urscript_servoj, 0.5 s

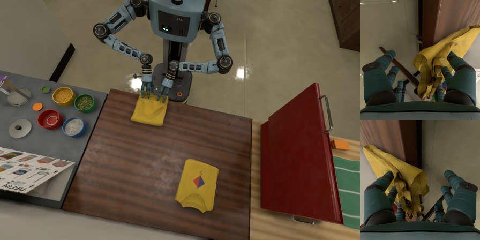R joints 68 44 -91 122 23 -68 -94, 507 -74 769, 70 18 -69, -70 0 -71, 94, tips 19 -56 131, 19 55 131, -19 55 131, -19 -55 131. L joints 75 33 -99 117 -155 72 94, 507 26 768, 70 -17 -70, 71 0 71, 95, tips 19 56 131, 19 -55 131, -19 -55 131, -19 55 131. Torso joints 557. Base. Camera 1067 155 1783, -39 2 -92, -20 97 10
servoj([1.1857, 0.7672, -1.5960, 2.1335, 0.3970, -1.1931, -1.6384]) # right
rq_move(39) # right
set_thumb([0.019, -0.056, 0.131]) # right
set_index([0.019, 0.055, 0.131]) # right
set_middle([-0.019, 0.055, 0.131]) # right
set_ring([-0.019, -0.055, 0.131]) # right
servoj([1.3135, 0.5689, -1.7214, 2.0406, -2.7103, 1.2542, 1.6488]) # left
rq_move(38) # left
set_thumb([0.019, 0.056, 0.131]) # left
set_index([0.019, -0.055, 0.131]) # left
set_middle([-0.019, -0.055, 0.131]) # left
set_ring([-0.019, 0.055, 0.131]) # left
set_torso([0.557])
set_base([0.000, 0.000, 0.0000])

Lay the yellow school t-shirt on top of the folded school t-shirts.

servoj([1.1699, 0.7611, -1.6061, 2.1176, 0.3736, -1.1803, -1.6304]) # right
set_middle([-0.019, 0.056, 0.131]) # right
servoj([1.2971, 0.5684, -1.7311, 2.0280, -2.7326, 1.2412, 1.6547]) # left
set_middle([-0.019, -0.056, 0.131]) # left
set_ring([-0.019, 0.056, 0.131]) # left
